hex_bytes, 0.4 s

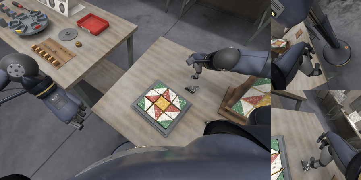R 273 498 382, 0 100 0, -2 0 100, 39, tips 15 9 115, 15 84 116, 6 43 74, -10 40 66, -21 39 59. L -215 444 122, 0 100 0, -79 0 62, 22, tips 16 -21 106, 17 -73 107, 6 -44 74, -10 -40 66, -21 -39 59. Base. Camera 611, 0 88 48, 100 0 0

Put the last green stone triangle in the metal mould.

7698287CF80080080097D800800800800800800800800800800800800800800800800800800800800800C58800800800800800800800800800800800800800800800800800800
